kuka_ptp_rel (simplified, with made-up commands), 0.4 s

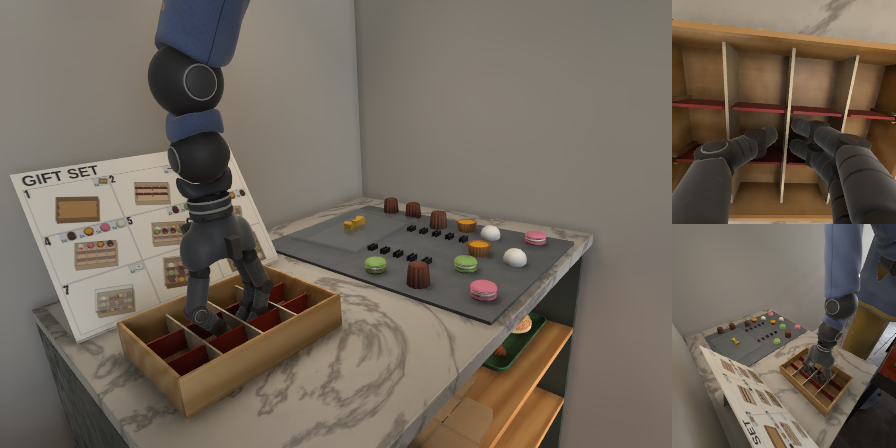R joints -18 129 -41 124 -24 5 -96, 363 -702 891, -4 -3 -100, -82 -57 5, 16, tips 0 -20 177, 15 19 178, -15 19 178. Torso joints 728. Base. Camera 308 -107 1225, -18 -94 -30, -98 21 -6

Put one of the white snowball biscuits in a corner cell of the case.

PTP_REL {A1 5.00, A2 4.22, A3 -3.48, A4 2.21, A5 0.24, A6 3.13, A7 -0.44}
GRIP(16.2)
